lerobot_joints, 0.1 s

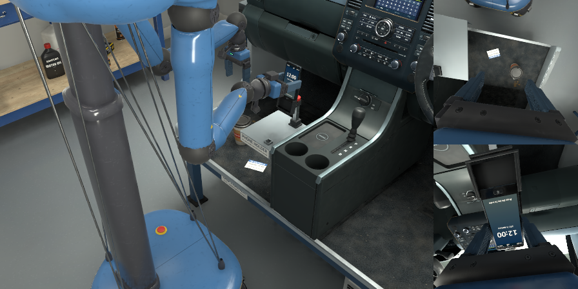R joints -25 -13 106 -60 -29 61, 547 -99 211, 98 0 -20, 0 100 -1, 66. L joints -8 16 90 0 -107 8, 527 151 131, 0 0 -100, 0 100 0, 88. Torso joints 652. Base. Camera -523 -1055 1051, 48 62 -61, 77 -64 -5
{"right_j1.pos": -25.4, "right_j2.pos": -12.9, "right_j3.pos": 106.2, "right_j4.pos": -59.7, "right_j5.pos": -29.4, "right_j6.pos": 61.2, "right_grip.pos": 71, "left_j1.pos": -8.3, "left_j2.pos": 16.4, "left_j3.pos": 90.3, "left_j4.pos": 0.0, "left_j5.pos": -106.9, "left_j6.pos": 8.0, "left_grip.pos": 93, "t1.pos": 652.3, "forward.pos": 0.0, "left.pos": 0.0, "turn_left.pos": 0.0}

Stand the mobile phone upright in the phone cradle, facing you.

{"right_j1.pos": -25.5, "right_j2.pos": -12.9, "right_j3.pos": 105.2, "right_j4.pos": -61.7, "right_j5.pos": -29.0, "right_j6.pos": 63.4, "right_grip.pos": 60, "left_j1.pos": -8.3, "left_j2.pos": 16.4, "left_j3.pos": 90.3, "left_j4.pos": 0.0, "left_j5.pos": -106.9, "left_j6.pos": 8.0, "left_grip.pos": 93, "t1.pos": 652.3, "forward.pos": 0.2, "left.pos": 0.0, "turn_left.pos": 0.0}
